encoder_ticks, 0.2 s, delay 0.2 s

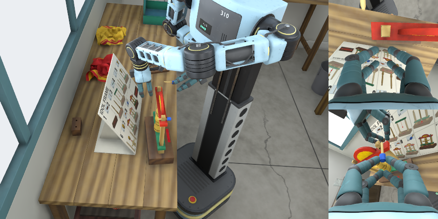R joints -17 29 -90 120 -85 -99 -134, 195 -72 255, 92 -15 -37, -37 -67 -65, 8, tips 19 -13 130, 19 11 131, -19 5 130, -19 -6 130. L joints 85 -16 -111 73 -80 75 146, 321 -131 242, -15 9 -98, 52 85 0, 17, tips 19 17 131, 19 -17 131, -19 -17 131, -19 17 131. Torso joints 891. Base. Camera 897 617 1098, -48 -52 -71, -78 62 7
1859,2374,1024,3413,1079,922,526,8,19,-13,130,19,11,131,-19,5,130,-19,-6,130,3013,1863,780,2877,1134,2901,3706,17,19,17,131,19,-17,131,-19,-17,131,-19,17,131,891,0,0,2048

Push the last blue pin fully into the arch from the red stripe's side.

1853,2310,1049,3393,1148,939,456,0,19,-4,126,19,-4,124,-19,-8,123,-19,8,123,3013,1863,780,2878,1134,2901,3707,18,19,17,131,19,-17,131,-19,-17,131,-19,17,132,891,0,0,2048
